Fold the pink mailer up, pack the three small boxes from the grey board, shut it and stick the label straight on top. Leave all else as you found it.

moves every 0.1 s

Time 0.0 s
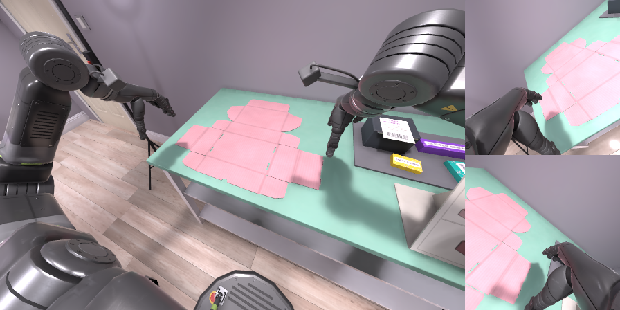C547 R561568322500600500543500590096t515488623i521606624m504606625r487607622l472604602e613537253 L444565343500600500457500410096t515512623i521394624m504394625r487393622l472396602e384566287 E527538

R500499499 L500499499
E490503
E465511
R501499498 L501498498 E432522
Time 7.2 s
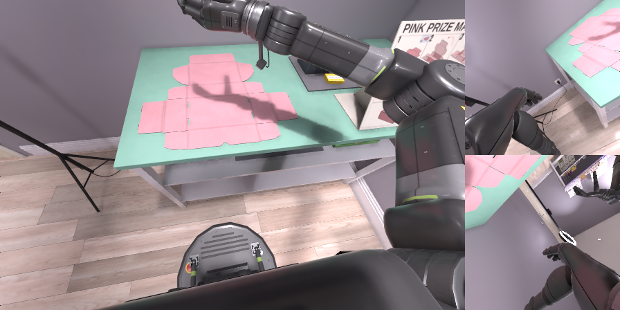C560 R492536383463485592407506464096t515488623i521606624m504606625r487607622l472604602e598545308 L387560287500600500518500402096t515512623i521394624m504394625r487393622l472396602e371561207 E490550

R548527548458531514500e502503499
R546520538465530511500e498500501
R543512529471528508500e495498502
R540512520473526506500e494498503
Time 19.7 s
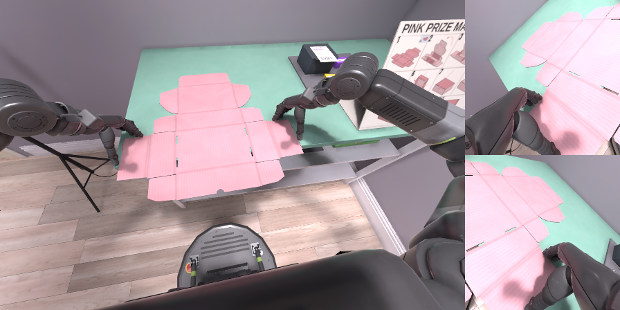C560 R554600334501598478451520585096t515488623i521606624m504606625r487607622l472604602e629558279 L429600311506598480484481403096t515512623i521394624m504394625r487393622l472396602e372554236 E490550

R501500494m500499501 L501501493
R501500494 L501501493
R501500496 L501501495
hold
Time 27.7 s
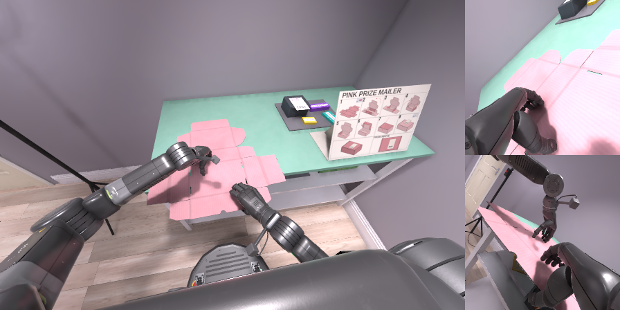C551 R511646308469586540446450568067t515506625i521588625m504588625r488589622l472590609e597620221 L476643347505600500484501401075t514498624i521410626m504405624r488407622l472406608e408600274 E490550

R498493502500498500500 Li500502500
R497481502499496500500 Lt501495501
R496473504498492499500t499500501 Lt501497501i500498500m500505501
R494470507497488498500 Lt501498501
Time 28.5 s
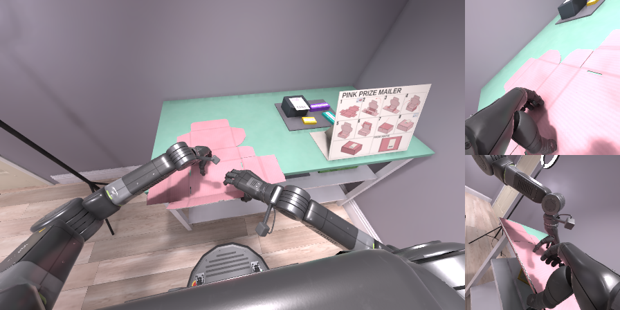C551 R507630312467591524427459555071t516502625i521588625m504588625r488589622l472590609e608615255 L476643347505600500484501401075t514498624i521410626m504405624r488407622l472406608e407600274 E490550

R491486529494496492500t498508500 Lt502494501i500501500
R490491531494498492500 Lt502495501m500504501
R491496533496499494500t497507500 Lt501497500i500499500
R492502533498500497500t497508500
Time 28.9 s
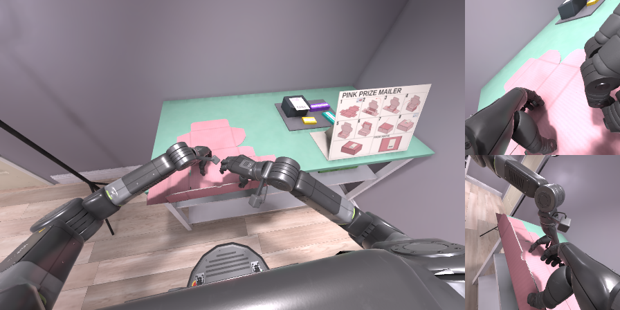C551 R504626323477596516421471554069t516503624i521588625m504588625r488589622l472590609e602614273 L476643347505600500484501401074t514497624i521411626m504405624r488407622l472406608e408600274 E490550

R494507530499500499500 Li500499500
R495511524 Lt501498501i500499500
R496514517t496509500 Lm500504501
R497516510 Lt501499501i500499500
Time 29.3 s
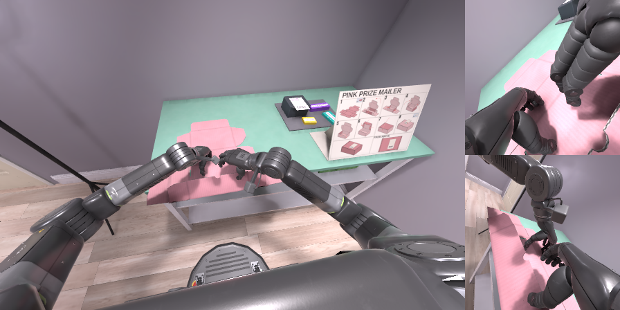C551 R503630332477596515421473555068t515505624i521588625m504588625r488589622l472590609e598614278 L476643347505600500484501401075t514498624i521410626m504405624r488407622l472406608e408600274 E490550

R498514505 Lt501498500
Lt502494500i500502500m500505501
R499505504 Lt502492500i500503500m500506501
R499497503 Lt502493501
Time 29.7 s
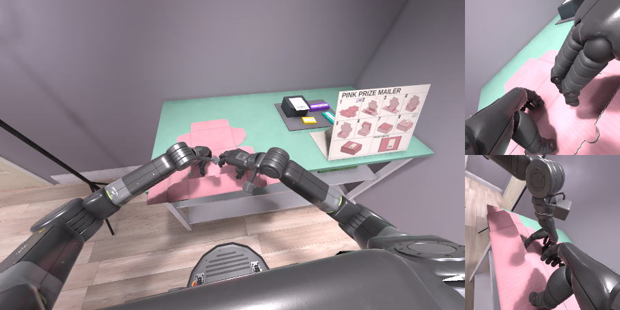C551 R502631333478596515421474555067t514506624i521588625m504588625r488589622l472590609e598614279 L476643347505600500484501401074t514497624i521411626m504404624r488407622l472406608e408600274 E490550

R500490497 Lt501495501i500500499m500506501
R502486487 Lt501497501i500498500m500505501
R504489477 Lt501497501
R506493472502500502500t499503500 Lt501498500i500498500
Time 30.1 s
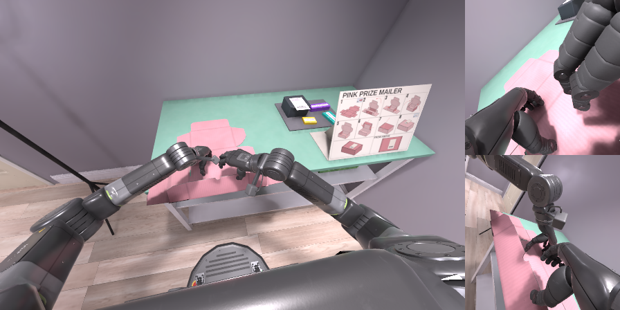C551 R503627328478596515421473555063t513510624i521588625m504588625r488589622l472590609e600614276 L476643347506600500484501401075t514498624i521411626m504405624r488407622l472406608e408600273 E490550

R507499473502500503500t500501500 Lm500503501
R510505474502499504500t501499500 Lt501495500i500501500m500504501
R516511479501498502500t501497500 Lt501496501
R524516486498498497500t501496500 Lt501497501i500499500
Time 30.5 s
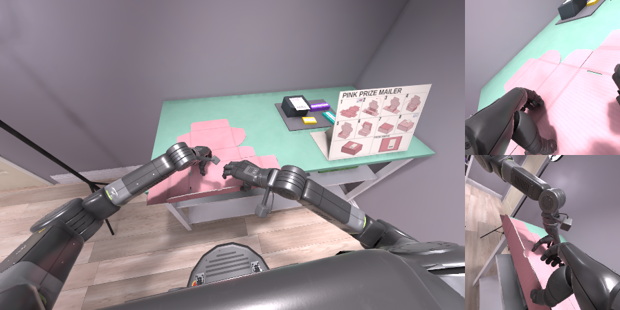C551 R508628316473595518421468553062t514511624i521588625m504588625r488589622l472590609e609612265 L476643347506600500484501401075t514498624i521411626m504405624r488407622l472406608e408600273 E490550

R530517494496498494500t501495500e528478489 Lt501498501m500504501
R534515501496498495500e529473492 Lt501499500
R535513508497499497500
R535510512 Lt501497500
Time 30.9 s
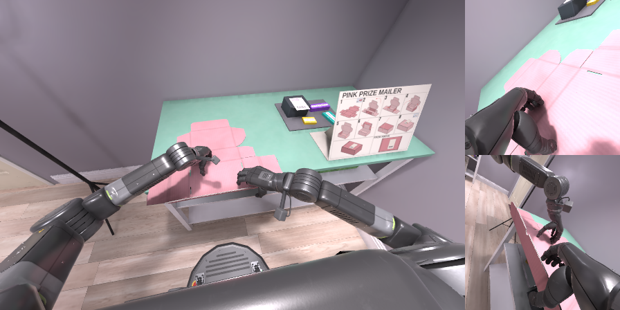C551 R521634315479597513419475552067t514506624i521588625m504588625r488589622l472590609e621602261 L476643347505600500484501401076t514498624i521409626m504405624r488407622l472406608e408600273 E490550

R526503520500499499500 Lt501498501
R512494529500497499500
R496488535500495500500 Lt502499501
R483486534500493500500
